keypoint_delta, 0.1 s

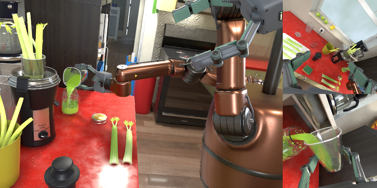R -264 404 1078, -89 6 45, 2 -99 17, 85. L 86 57 426, -83 55 8, -18 -40 90, 138. Camera 569, 6 39 92, 99 -15 0

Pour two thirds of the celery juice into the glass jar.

R499499500501494502500505497 L500500500
